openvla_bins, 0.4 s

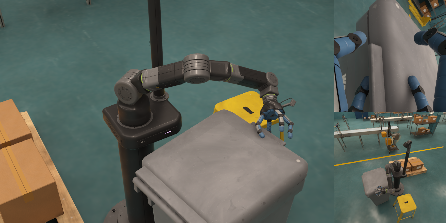R 438 95 1905, 5 87 -49, -99 -3 -15, 98, tips 0 -57 146, 57 0 147, 0 57 147, -57 0 146. Camera 2183, -4 -78 -62

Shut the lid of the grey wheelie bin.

129 137 136 126 125 131 166 128 128 128 128 128 128 128 128 128 128 128 128
